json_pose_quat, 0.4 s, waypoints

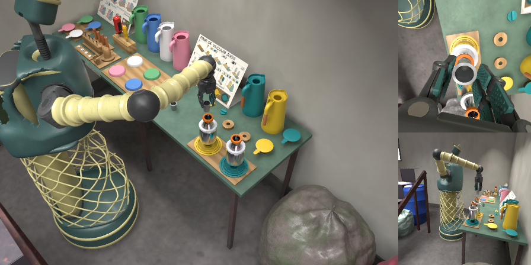R 753 -150 340, 0 1 -100, 99 11 0, 41. Base. Camera 471 -1505 1665, 12 65 -75, 98 -19 -1
{"arm": {"position": [0.753, -0.150, 0.340], "rotation": [0.002, -0.668, -0.744, -0.004], "gripper": 0.041}, "base": [0.000, 0.000, 0.000]}

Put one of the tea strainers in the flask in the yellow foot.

{"arm": {"position": [0.759, -0.163, 0.317], "rotation": [-0.002, -0.678, -0.735, -0.006], "gripper": 0.001}}
